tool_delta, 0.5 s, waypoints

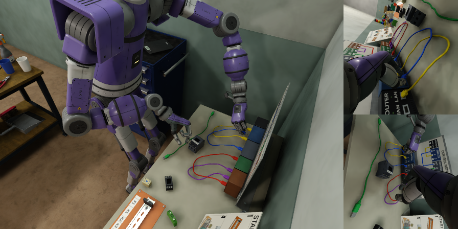R 66 738 585, 17 82 -55, 96 0 29, 6, tips 15 32 124, 15 63 125, 7 43 74, -10 40 66. L 369 794 697, 48 82 -32, 52 3 85, 2, tips 15 -34 124, 17 -57 126, 7 -45 63, -10 -43 55. Base. Camera 1526, 2 70 71, 100 -2 0

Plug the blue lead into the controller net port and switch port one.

R501500501500500500499t500500500i500499500m500500500r500500499 L494501505502501499498t503487496i502514495m500500500r500500500 B500500500
